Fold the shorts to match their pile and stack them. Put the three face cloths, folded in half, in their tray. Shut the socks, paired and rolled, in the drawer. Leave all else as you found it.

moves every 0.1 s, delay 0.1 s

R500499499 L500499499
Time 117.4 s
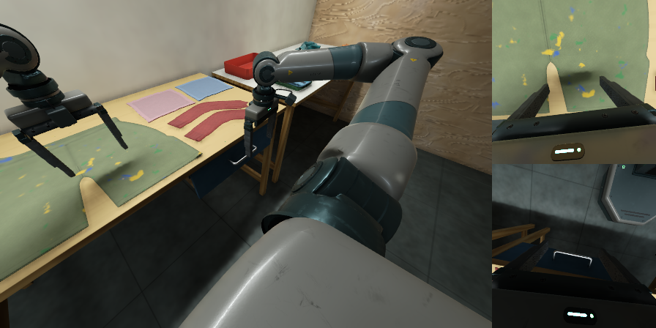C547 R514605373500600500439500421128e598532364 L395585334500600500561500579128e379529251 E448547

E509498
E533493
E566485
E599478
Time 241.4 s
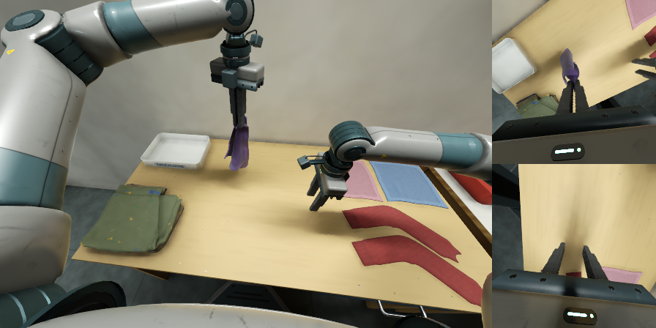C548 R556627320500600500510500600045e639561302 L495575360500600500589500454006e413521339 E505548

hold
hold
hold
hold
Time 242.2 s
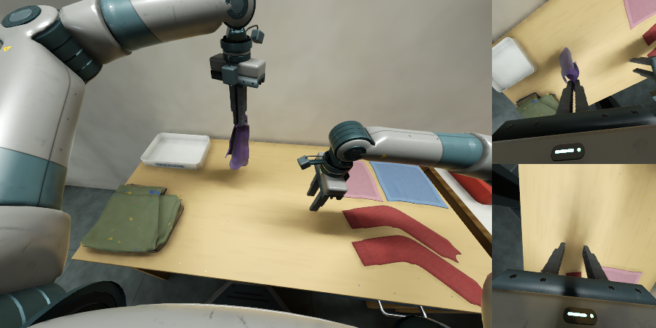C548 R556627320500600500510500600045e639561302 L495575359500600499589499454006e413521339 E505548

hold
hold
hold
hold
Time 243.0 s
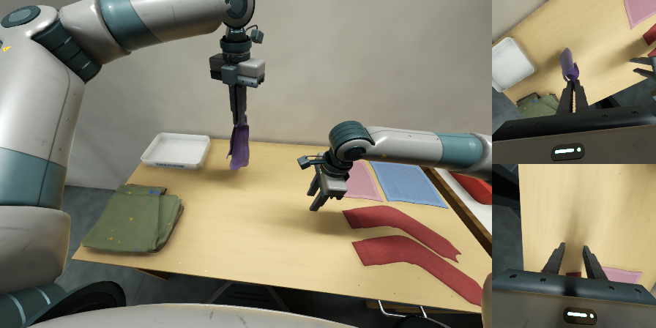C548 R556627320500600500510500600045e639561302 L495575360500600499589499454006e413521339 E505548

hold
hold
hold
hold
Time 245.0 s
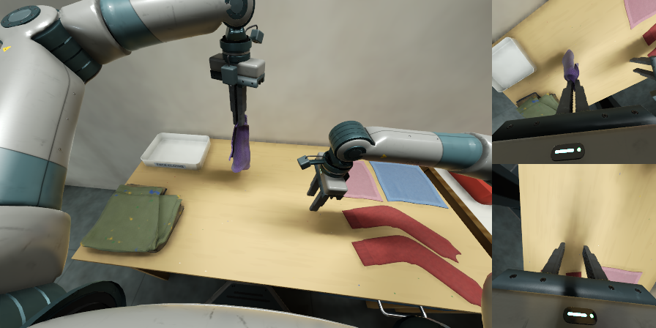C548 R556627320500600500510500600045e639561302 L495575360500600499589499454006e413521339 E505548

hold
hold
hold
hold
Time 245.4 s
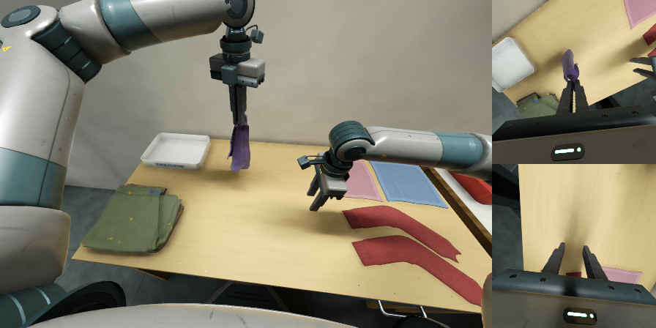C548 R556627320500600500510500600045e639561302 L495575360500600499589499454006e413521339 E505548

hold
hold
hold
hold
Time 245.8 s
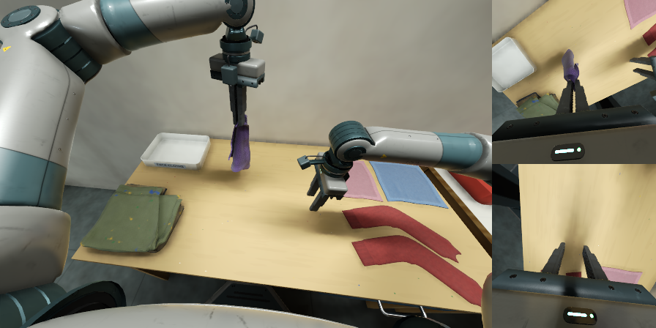C548 R556627320500600500510500600045e639561302 L495575360500600499589499454006e413521339 E505548

hold
L499500497500507500500
L499501495500515500500
L499501493500521500500
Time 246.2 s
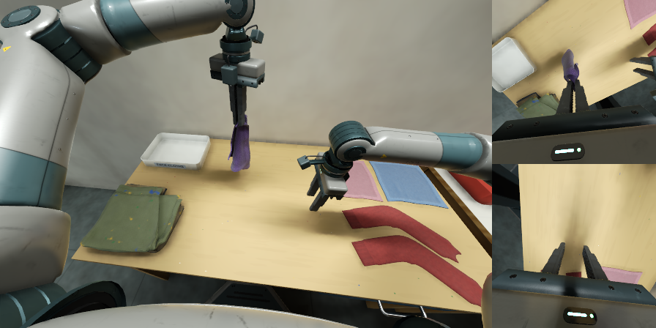C548 R556627320500600500510500600045e639561302 L495575359500600499587499451006e413521339 E505548

L499501493500523500500
L499501493500523500500
L499501493500523500500
L499501493500523500495e500504501
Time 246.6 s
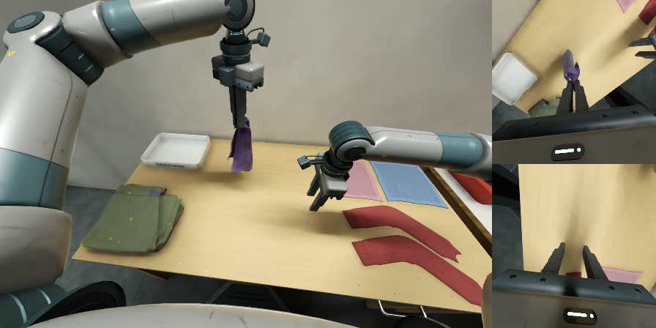C548 R556627320500600500510500600045e639561302 L495576357500600499571499430006e413524340 E505548

L500501493501523500500
L500501492501523500500
L500501492500524500500
L499501493500524500500
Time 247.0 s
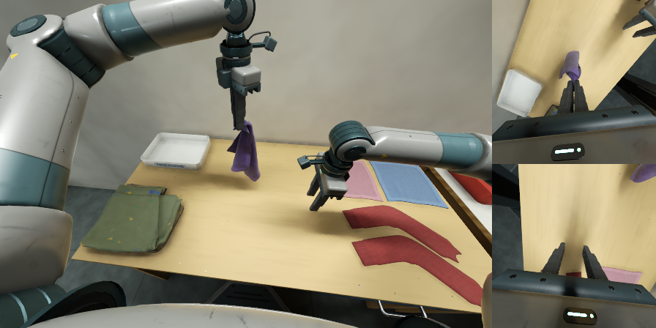C548 R556627320500600500510500600045e639561302 L495576355500600500551500414004e413524340 E505548

L499502493500524500500
L499502493500523500500
L499502493500523500500
L499501493500523500500
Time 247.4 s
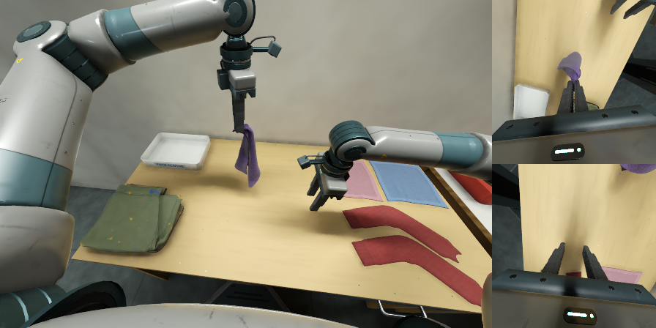C548 R556627320500600500510500600045e639561302 L495577353500600500526500403004e413527340 E505548

L499501493500524500500
L499501492500524500500e500504501
L499501492500524500500e499497499
L499501493500523500500e497491497
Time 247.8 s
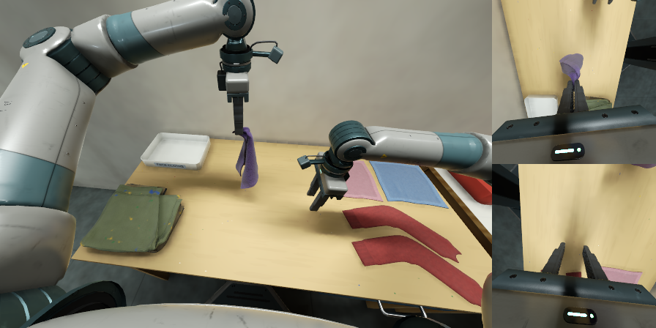C548 R556627320500600500510500600045e639561302 L495578351499600500499500400004e413528340 E505548

L499501493500523499500e497492497
L499501493500524499500
L499501493500524499500
L499502493500524500500
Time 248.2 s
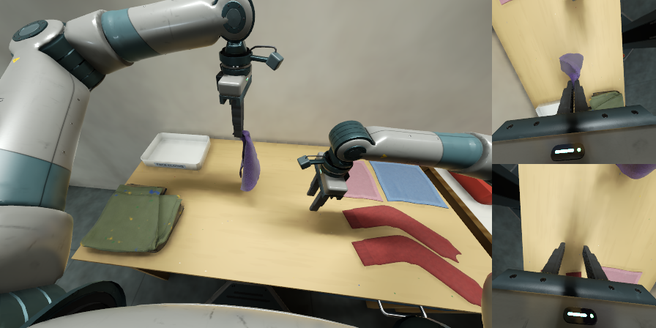C548 R556627320500600500510500600045e639561302 L495578349500600500472500404004e412526340 E505548

L500501493500523500500
L500501493500523500500
L500501493500522500500
L499501494500516500500
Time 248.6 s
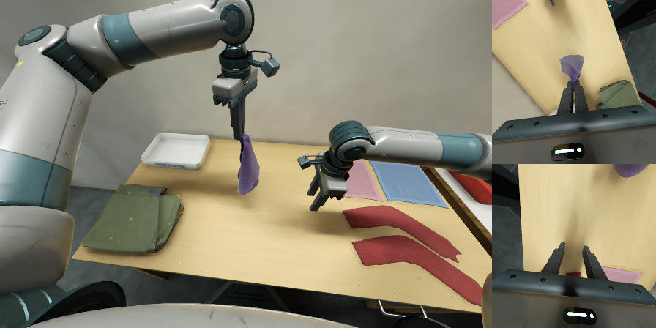C548 R556627320500600500510500600045e639561302 L495579348500600500448500414004e412528340 E505548

hold
hold
hold
L499499499500501500500
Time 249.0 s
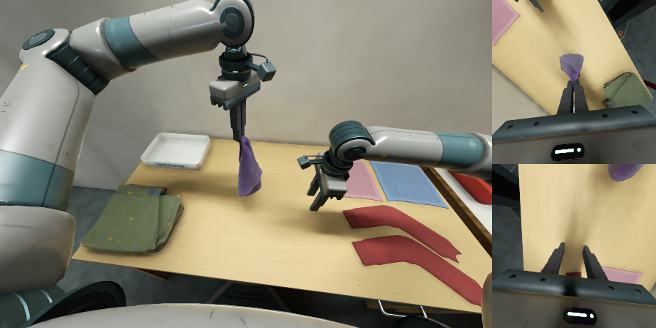C548 R556627320500600500510500600045e639561302 L495579347500600500440500420004e412529341 E505548

hold
hold
hold
hold
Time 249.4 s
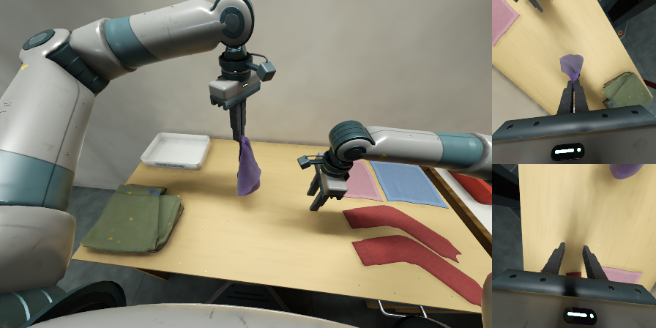C548 R556627320500600500510500600045e639561302 L495579347500600500439500421004e412529341 E505548

hold
hold
hold
hold
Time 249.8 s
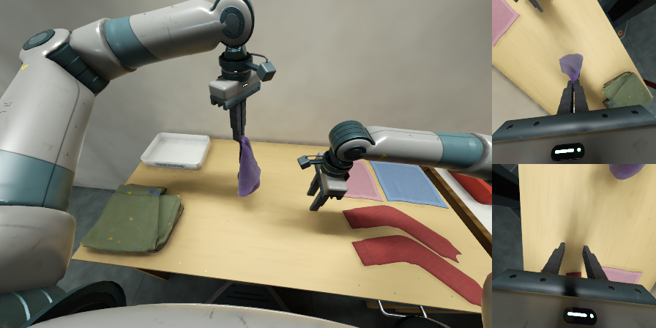C548 R556627320500600500510500600045e639561302 L495579347500600500439500421004e412529341 E505548

hold
hold
hold
hold
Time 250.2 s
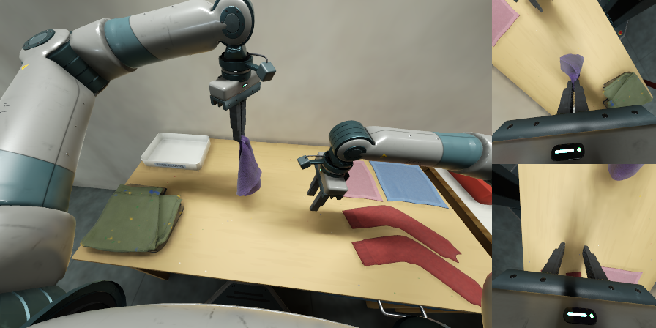C548 R556627320500600500510500600045e639561302 L495579347500600500439500421004e412529341 E505548

hold
hold
hold
hold
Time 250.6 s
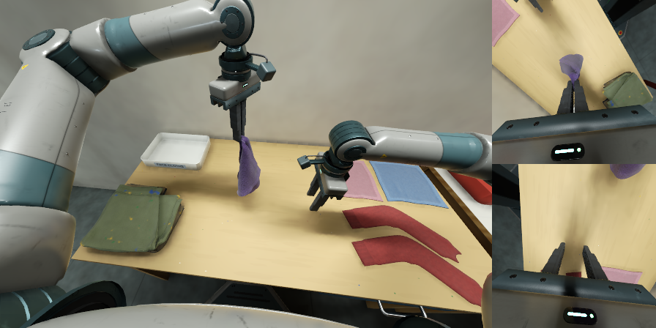C548 R556627320500600500510500600045e639561302 L495579347500600500439500421004e412529341 E505548

hold
hold
hold
hold
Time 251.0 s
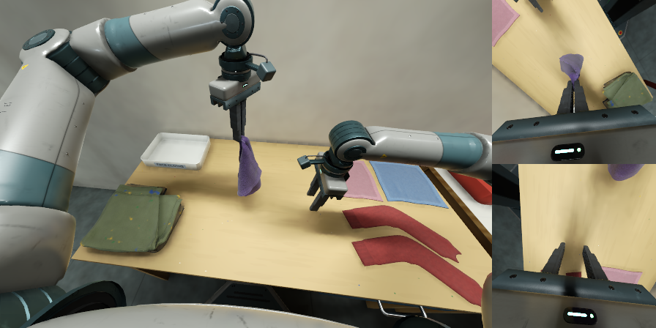C548 R556627320500600500510500600045e639561302 L495579347500600500439500421004e412529341 E505548

hold
hold
hold
hold
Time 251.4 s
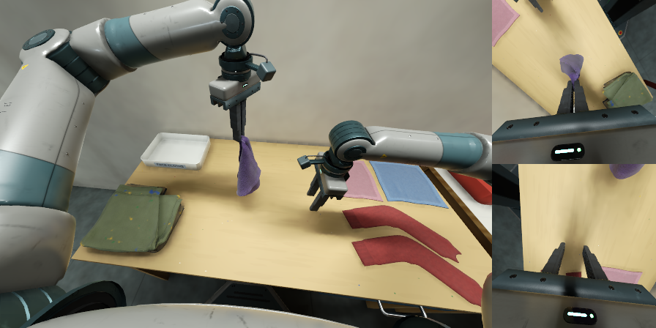C548 R556627320500600500510500600045e639561302 L495579347500600500439500421004e412529341 E505548

hold
hold
hold
hold
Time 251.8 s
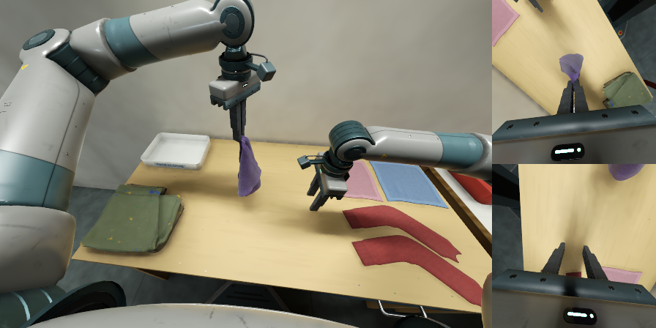C548 R556627320500600500510500600045e639561302 L495579347500600500439500421004e412529341 E505548

hold
hold
hold
hold
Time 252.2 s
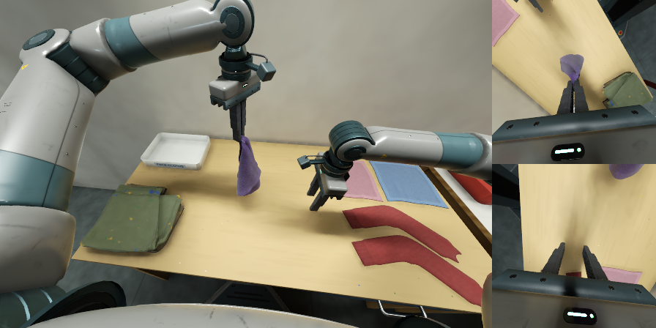C548 R556627320500600500510500600045e639561302 L495579347500600500439500421004e412529341 E505548

hold
hold
hold
hold
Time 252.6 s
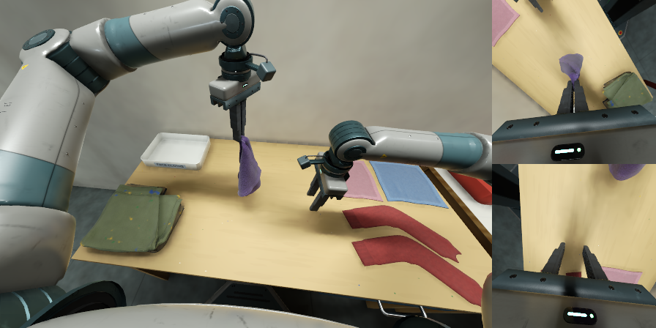C548 R556627320500600500510500600045e639561302 L495579347500600500439500421004e412529341 E505548

hold
hold
hold
hold
R492498504501499507506
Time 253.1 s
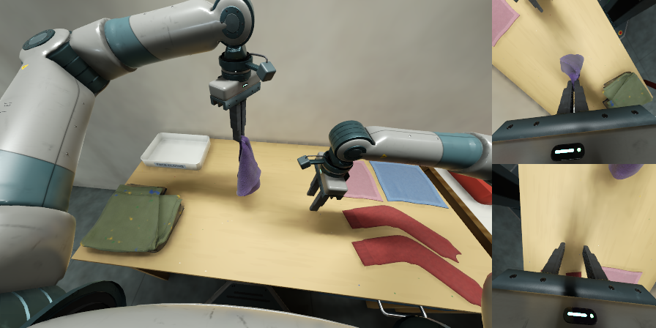C548 R556627320500600500510500600045e639561302 L495579347500600500439500421004e412529341 E505548

R485497510501499515500
R481495515501499521500
R480493517502499524500
R479493517502499524500
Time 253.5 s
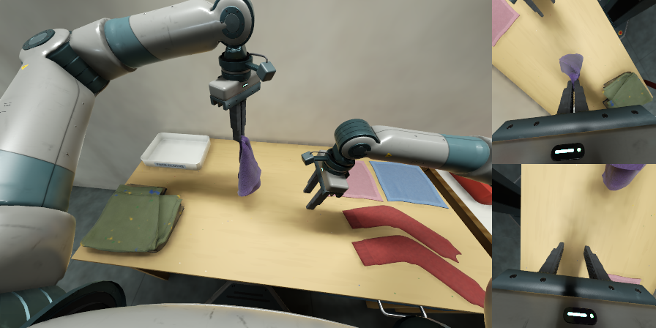C548 R552626324484599500508501600051e644564295 L495579347500600500439500421004e412529341 E505548

R478492517502499525500
R478492518502499524500
R478491518502499525500
R479491517502499524500
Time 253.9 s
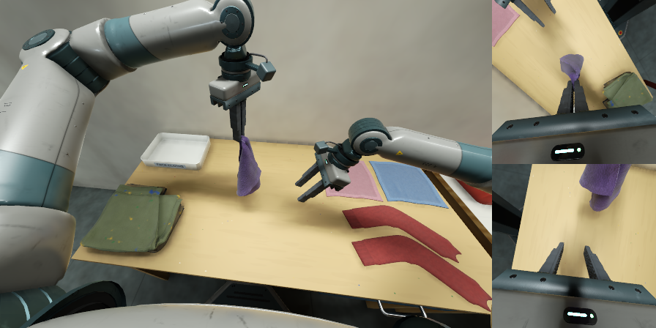C548 R545624330457590501507502600051e649569288 L495579347500600500439500421004e412529341 E505548

R479491517502499524500
R479490517502499524500e505518486
R479490517502499525500e502518489
R480490518502499525500e500522490
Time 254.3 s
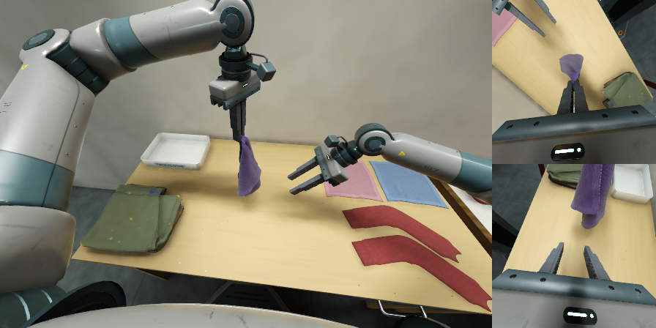C548 R538621335434575502505501600051e651575283 L495579347500600500439500421004e412529341 E505548

R481490517502499524500
R481489517502499524500
R481489517502499524500
R481489517502499524500
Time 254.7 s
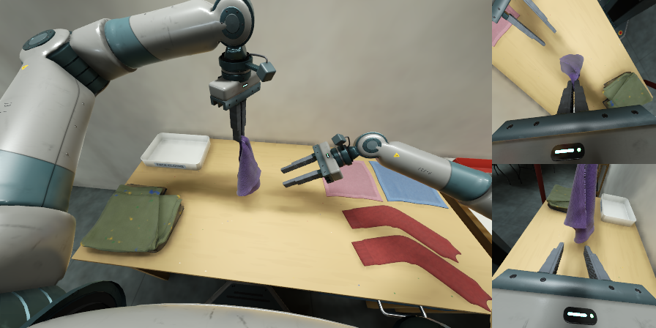C548 R532618341416554502503501600051e649584281 L495580347500600500439500421004e412529341 E505548

R483489516502500523500
R488492511501500517500
R493495506
hold
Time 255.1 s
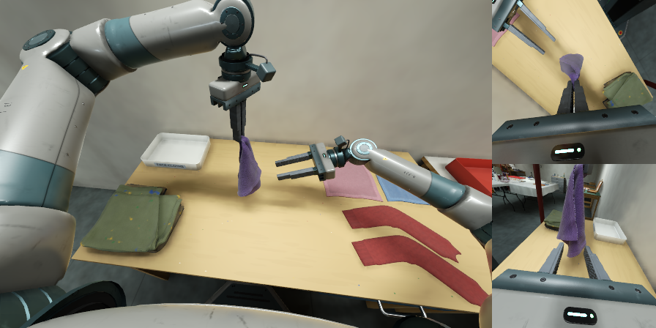C548 R527615346406533502502500600051e645594280 L495580347500600500439500421004e412529341 E505548

hold
hold
hold
hold
hold
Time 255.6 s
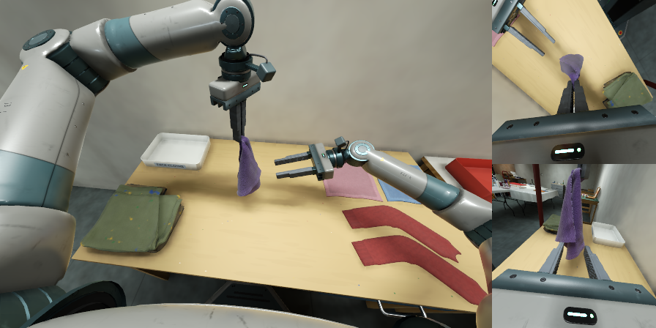C548 R527615347405531502502500600051e645594280 L495580347500600500439500421004e412529341 E505548

R498499498
hold
hold
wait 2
R497499501500493501485
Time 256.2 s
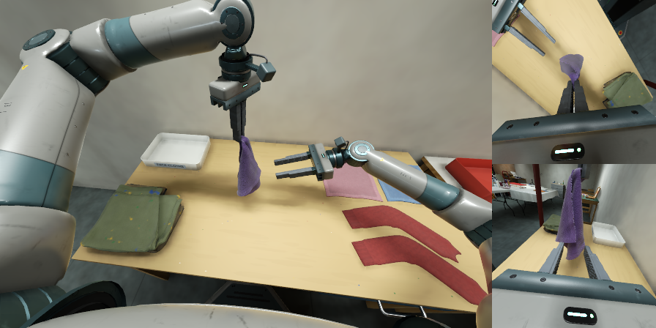C548 R527615347405531502502500600051e645594280 L495580347500600500439500421004e412529341 E505548

R494499502500485501500
R492498504499479502500
R491498504499477502500
R492498504499476502500
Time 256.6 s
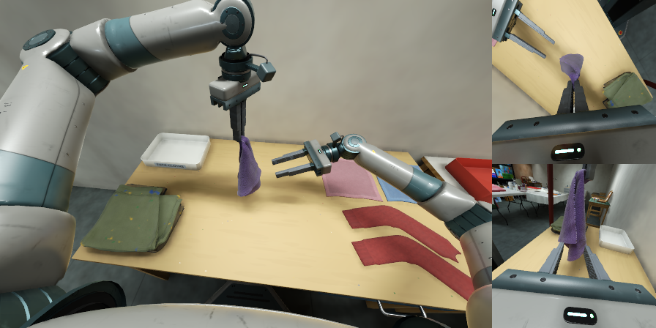C548 R525615348406529483483501598049e637597289 L495580347500600500439500421004e412529341 E505548

R492498503499476502500
R493498503499476502500
R493498503499476502500
R494498504499476502500
